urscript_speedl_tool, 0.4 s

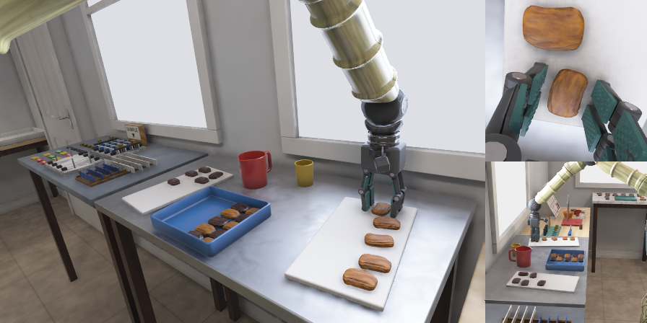R 283 359 644, 1 100 1, -75 0 66, 50. Base. Camera 391, -4 32 95, 99 12 0

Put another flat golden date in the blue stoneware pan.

speedl(in_tool([-0.001, 0.002, 0.006, 0.00, 0.00, 0.00]), a=5)
rq_move(179)
set_base([0.000, 0.000, 0.000])
